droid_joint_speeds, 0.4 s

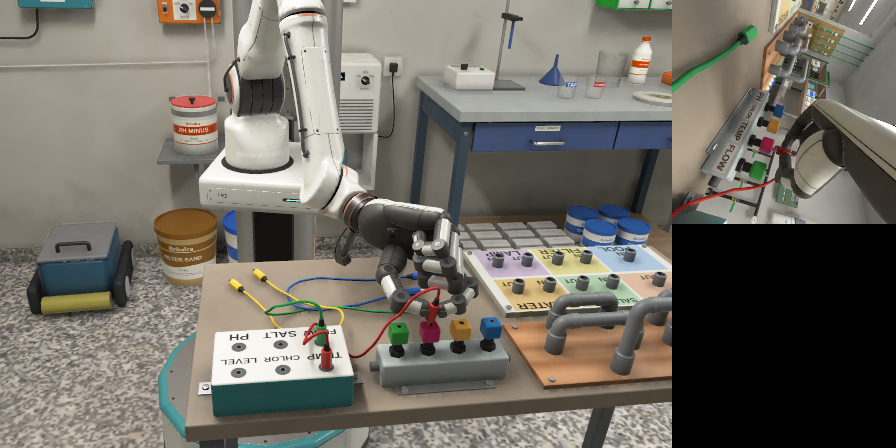R joints -27 33 117 -7 -61 -47, 700 375 109, 95 12 -29, -10 99 10, 0, tips 21 54 153, 26 81 156, 9 64 89, -14 61 80, -31 59 72. Torso joints 527. Base. Camera 1348 288 547, -90 -7 -43, -9 100 3

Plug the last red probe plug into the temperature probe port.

[0.01, 0.02, 0.02, 0.03, -0.08, 0.01, 1.00, 0.000, 0.000, 0.000, 0.000, 0.000, 0.000, 0.000, 0.000, 0.000, 0.000, 0.000, 0.000, 0.000, 0.000, 0.000, 0.000, 0.000, 0.000, 0.000]
